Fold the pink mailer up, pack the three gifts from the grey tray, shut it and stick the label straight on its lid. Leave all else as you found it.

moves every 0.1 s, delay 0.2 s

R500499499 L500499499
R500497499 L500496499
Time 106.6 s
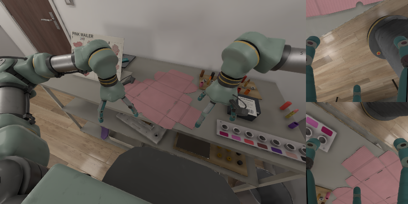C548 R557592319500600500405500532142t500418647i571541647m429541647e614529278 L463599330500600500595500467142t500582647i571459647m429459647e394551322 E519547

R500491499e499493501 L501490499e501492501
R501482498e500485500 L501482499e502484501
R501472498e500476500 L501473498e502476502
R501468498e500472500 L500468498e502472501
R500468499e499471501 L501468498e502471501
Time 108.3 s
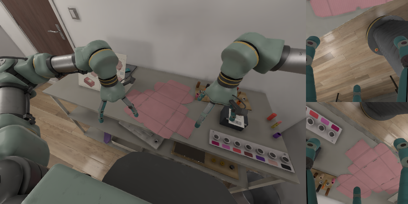C548 R557592319500600500405500532142t500418647i571541647m429541647e614530279 L463600330500600500595500467142t500582647i571459647m429459647e394552322 E519547

hold
Lt500502499i502499499m498499499
Lt500510495i509495495m491495495
Lt500519488i517490489m483490489
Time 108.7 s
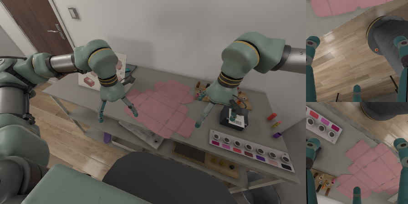C548 R557592319500600500405500532142t500418647i571541647m429541647e614529278 L463599330500600500595500467142t500582647i571459647m429459647e394551322 E519547

Lt500523483i521488484m479488484
Lt500519485i517490486m483490486
Lt500510491
hold
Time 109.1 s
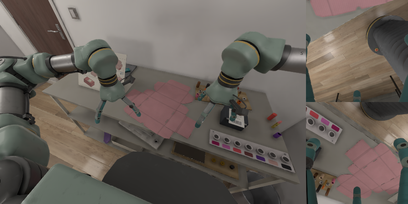C548 R557592319500600500405500532142t500418647i571541647m429541647e614529278 L463599330500600500595500467142t500600636i585451638m415451638e394551322 E519547

Lt500500499
hold
Rt500498499i502501499m498501499
Rt500490495i509505495m491505495
Rt500481488i518510489m482510489
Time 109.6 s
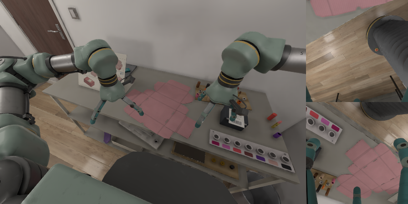C548 R557592319500600500405500532142t500418647i571541647m429541647e614529278 L463599330500600500595500467142t500609627i595445629m405445629e394551322 E519547

Rt500476483i521512484m479512484
Rt500481485i517510486m483510486
Rt500491491
hold
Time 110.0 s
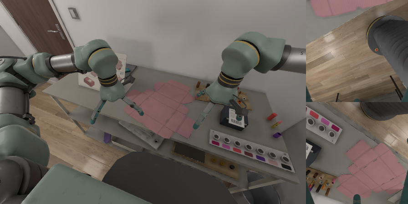C548 R557592319500600500405500532142t500396633i589551635m411551635e614529278 L463599330500600500595500467142t500609627i595445629m405445629e394551322 E519547

Rt500500499
Rt500501501i499500500m501500500 Lt500499501i499500500m501500500
Rt500509508i491495506m509495506 Lt500490508i491505506m509505506
Rt500512510i489494508m511494508 Lt500488510i489507508m511507508
Rt500511509i489493508m511493508 Lt500488509i489507508m511507508
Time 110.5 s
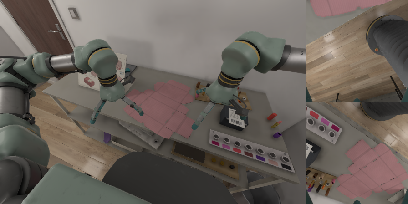C548 R557592319500600500405500532142t500392628i594555630m406555630e614529278 L463599330500600500595500467142t500608628i594445629m406445629e394551322 E519547

Rt500513509i490494508m510494508 Lt500489508i490506508m510506508
Rt500512508i490494508m510494508 Lt500490507i489506508m511506508
Rt500511507i490494508m510494508 Lt500491506i490506507m510506507
Rt500502501i494497503m506497503 Lt500496503i497502503m503502503
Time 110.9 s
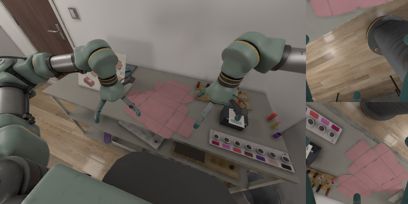C548 R557592319500600500405500532142t500407640i581547639m419547639e614529278 L463599330500600500595500467142t500593640i581453639m419453639e394551322 E519547

Rt500515505i478487508m522487508 Lt500493502i489507505m511507505
Rt500501501i497498502m503498502 Lt500500501i498501501m502501501
Lt500499501i498501502m502501502
Rt500495498i502501500m498501500 Lt500499501
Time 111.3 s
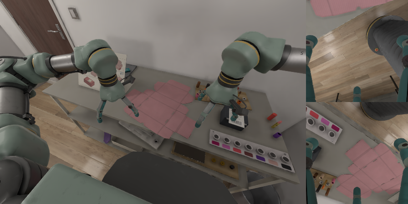C548 R557592319500600500405500532139t500420646i566538648m434538648e614529278 L463599330500600500595500467142t500584645i572459646m428459646e394551322 E519547

Rt500499500i503502499m497502499
Ri502501499m498501499
hold
hold
hold
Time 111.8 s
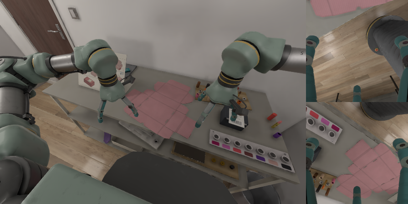C548 R557592319500600500405500532142t500416646i571541647m429541647e614529278 L463599330500600500595500467142t500583646i572458646m428458646e394551322 E519547

hold
R501498498 L501498498
R501498497 L501498497
hold
L501498498
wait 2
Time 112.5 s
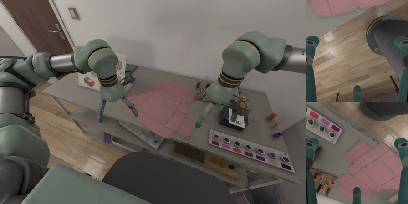C548 R557591319500600500405500532142t500417646i572541646m428541646e614529278 L463599329500600500595500467142t500583646i572458646m428459646e394551322 E519547

B503501504
B512505517
R500499500 B525511535
B537516550
B543519558
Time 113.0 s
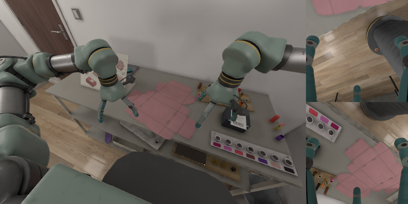C547 R557591320500600500405500532142t500417646i572541646m428541646e615529278 L463598330500600500595500467142t500583646i572459646m428459646e395551324 E519547

B543519559
B538517552
B528512538
B514506520
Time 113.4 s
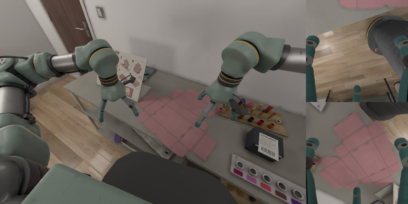C548 R557592319500600499405500532142t500417646i572541646m428541646e615529272 L463599329500600499595500468142t500583646i572459646m428459646e396551320 E519547

hold
hold
hold
hold
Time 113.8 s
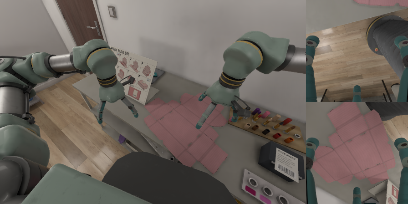C548 R557591317500600500405500532142t500417646i572541646m428541646e615529277 L464599328500600500595500467142t500583646i572458646m428459646e395551321 E519547

hold
hold
hold
hold
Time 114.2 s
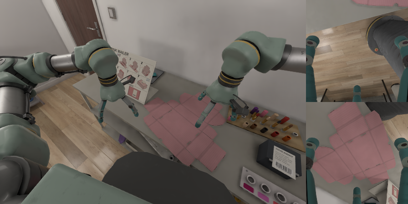C548 R557591319500600500405500533142t500417646i572541646m428541646e614529278 L463599330500600500595500468142t500583646i572458646m428459646e395551322 E519547

hold
hold
hold
E499500
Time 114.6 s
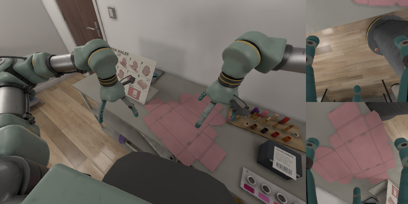C548 R557591319500600500405500532142t500417646i572541646m428541646e614529278 L463599329500600500595500467142t500583646i572458646m428459646e394551322 E519547

E486501
E462504
E437507
E426508
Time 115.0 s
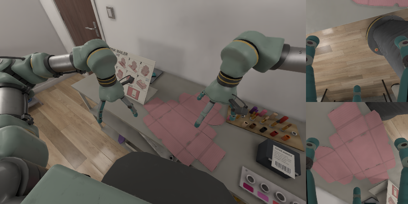C548 R555591320500600500405500530142t500417646i572541646m428541646e613529280 L461599329500600500595500469142t500583646i572458646m428459646e393551319 E517547

E439507
hold
hold
hold
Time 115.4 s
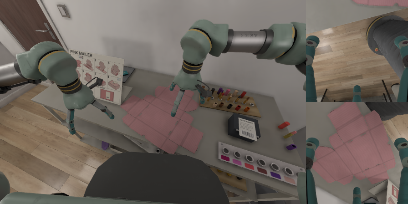C549 R529591332500600500400500504142t500417646i572541646m428541646e596529309 L436598315500600500600500495142t500583646i572458646m428459646e372550289 E502548

hold
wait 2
R501502499500501500500 L503500501500501500500
R502519501500507500500 L513509513500504500500
R502540503500513500500 L525519526500508500500
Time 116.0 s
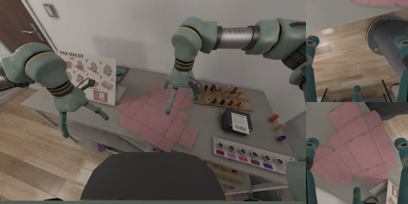C550 R526591333500600500400500501142t500417646i572541646m428541646e593528312 L433598313500600500600500499142t500583646i572458646m428459646e370550284 E500549

R503556505500519500500 L535527537500511500500
R503562507500520500500 L538530542500512500500
R503562507501521500500 L539530542501512500500
R502561506501520501500 L538530540501512500500
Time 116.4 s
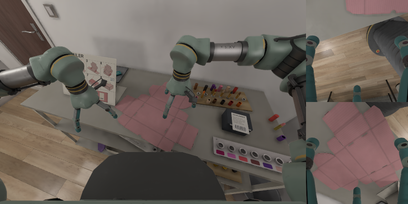C550 R526604334500600499401501516142t500417646i572541646m428541646e593536314 L441605322500600499599500490142t500583646i572458646m428459646e376553292 E500549

R502560504501521501500 L537529539501513500500
R502558504500520500500 L537529540501513500500
R502550504500517500500 L537530541501512500500
R501539504501513500500 L538530541501512500500
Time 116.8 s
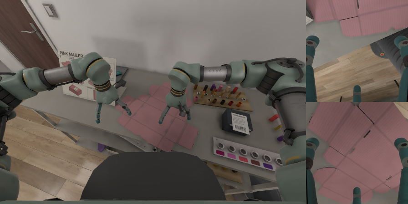C550 R526625336500600500408500540142t500417646i572541646m428541646e593552315 L454615336500600499597500475142t500583646i572458646m428459646e389558304 E500549

R501522502501508500500 L537530540501512500500
L537529540501512500500
L536529540501512500500
R500499498 L535529539501512500500
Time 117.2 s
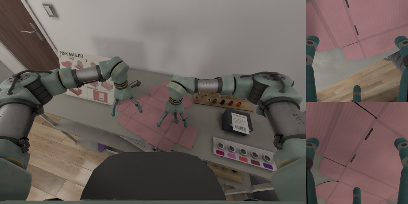C550 R527638338500600500415500553142t500417646i572541646m428541646e591563315 L465625349500600499593500463142t500583646i572458646m428459646e405563313 E500549

L530526533501511500500
L524520526501508500500
L514510515501505499500
hold
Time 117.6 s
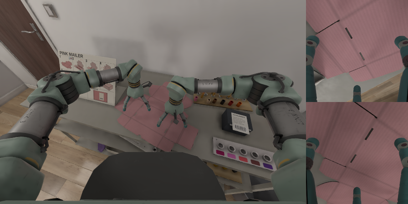C550 R527639338500600500415500553142t500417646i572541646m428541646e591563315 L478636364499600499586500449142t500583646i572458646m428459646e422567320 E500549

hold
hold
hold
hold
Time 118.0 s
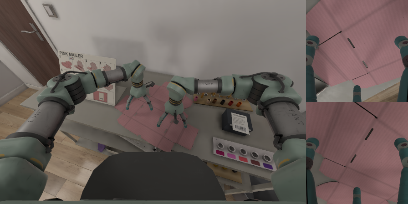C550 R527639338500600500415500553142t500417646i572541646m428541646e591563315 L481638367500600500584500446142t500583646i572458646m428459646e428569321 E500549

hold
L499499499
R499498500
hold
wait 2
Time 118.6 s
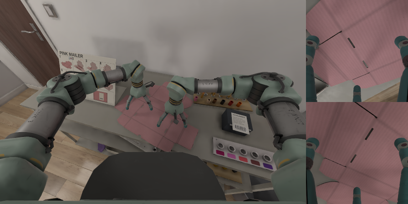C550 R526639338500600500415500553142t500417646i572541646m428541646e591563315 L481639367500600500585500447142t500583646i572458646m428459646e428569321 E500549

hold
R499515498 L499515498e505514498
R498529498 L498529498e506522496
R498534498 L498534498e508525496
R499525500 L499524499e507517497
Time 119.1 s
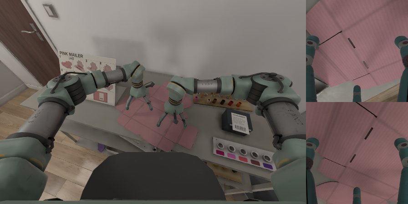C550 R526641338500600500415500553142t500417646i572541646m428541646e591564315 L480641367500600500585500447142t500583646i572458646m428459646e428569321 E500549

R500516499 L500515499e507512498
R500512498 L500511498
R501507498500498500500 L500507496500498500500
R504504498500496500500 L500504492500496500500
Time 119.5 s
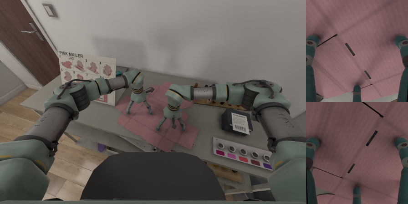C550 R526650338500600500415500553142t500417646i572541646m428541646e589570314 L480650366500600500585500447142t500583646i572458646m428459646e429576319 E500549

R508503498500493500500t500501500 L500503486500493500500m501501500
R511503498500490500500 L500503480500489500500i498501500
R513503498500486500500t500501500 L500503473500486500500
R513503499500482500500m501500500 L499503469500483500500m500503500
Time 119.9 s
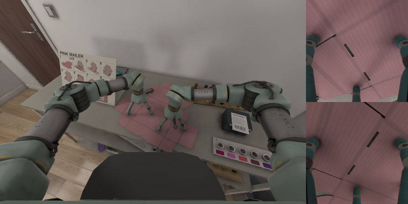C550 R527651338500600500413500549142t500416646i572542646m428541646e590571315 L481651365500600500587500451142t500583646i573458646m428457646e429577319 E500549

R510503502500480500500 L496503467500481500500
R505503505500479500500 L492503468500479500500t500500501i498500501
R498503509500479500500t500502501e492493505 L488503471500479500500t500500501m500503501
R492503511500480500500i500498500 L484503474499480500500m499504501
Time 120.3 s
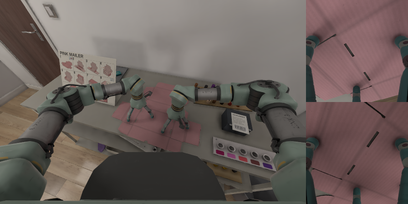C550 R531651338500600500405500532142t500416645i572542646m428541646e593569314 L480651356500600501595500468142t500583646i572459646m428457645e423579317 E500549

R488503512500482500500t500503501 L483503478499482500500
R487503512500484500500m501502501 L483503482500485500500
R489503509500488500500t500504502i499500501m501502501 L487503487500488501500
R492502506500491500500 L491502491500492500500
